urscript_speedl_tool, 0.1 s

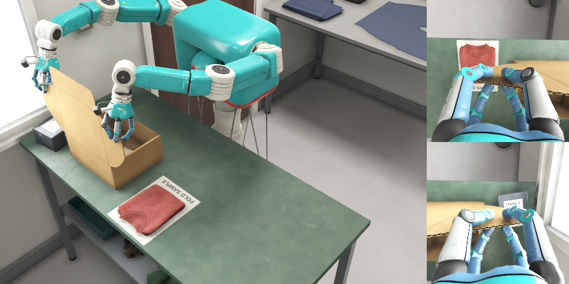R -638 969 1473, -22 95 -23, -5 22 97, 21, tips 0 -17 123, 18 0 123, 0 17 123, -17 0 123. L -334 968 1185, -22 95 -24, -97 -23 0, 22, tips 0 17 123, 18 0 123, 0 -19 123, -18 0 123. Base. Camera 1257, -2 64 76, 100 3 0

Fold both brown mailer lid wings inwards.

speedl(in_tool([-0.019, 0.022, -0.012, -0.10, -0.07, 0.00]), a=5) # right
rq_move(231) # right
set_thumb([0.000, 0.000, 0.000]) # right
set_index([-0.029, 0.000, 0.001]) # right
set_middle([0.000, -0.014, 0.001]) # right
set_ring([0.014, 0.000, 0.001]) # right
speedl(in_tool([-0.017, -0.021, -0.008, 0.12, -0.09, 0.01]), a=5) # left
rq_move(228) # left
set_thumb([0.000, -0.016, 0.000]) # left
set_index([-0.025, 0.000, 0.001]) # left
set_middle([0.000, 0.029, 0.001]) # left
set_ring([0.015, 0.000, 0.001]) # left
set_base([0.000, 0.000, 0.00])
